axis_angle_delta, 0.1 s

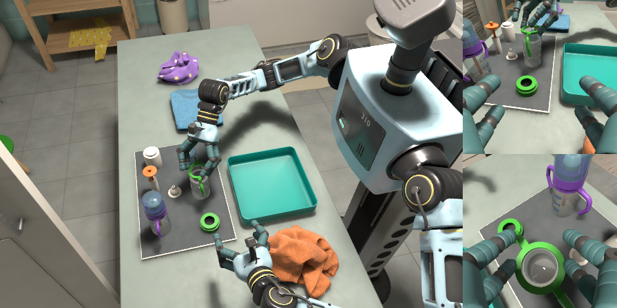R 518 -90 144, 39 60 -70, 80 -59 -6, 46, tips 19 -31 131, 19 31 131, -19 34 131, -19 -33 131. L 453 145 151, 13 -92 -37, -99 -14 0, 80, tips 19 48 131, 19 -48 131, -19 -48 131, -19 48 131. Base. Camera 542 536 937, -13 -63 -76, -98 22 -2

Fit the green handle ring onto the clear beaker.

right position: -0.1 0.0 -0.4; rotation: -0.02 -1.00 0.00 3.5; gripper: 4.6; thumb: 0.0 0.0 0.0; index: 0.0 0.1 0.0; middle: 0.0 -2.4 -0.6; ring: 0.0 2.3 -0.5
left position: 0.0 0.0 0.0; gripper: 8.0; thumb: 0.0 0.1 0.0; index: 0.0 -0.1 0.0; middle: 0.0 -0.1 0.0; ring: 0.0 0.1 0.0
base: 0.0 0.0 0.0
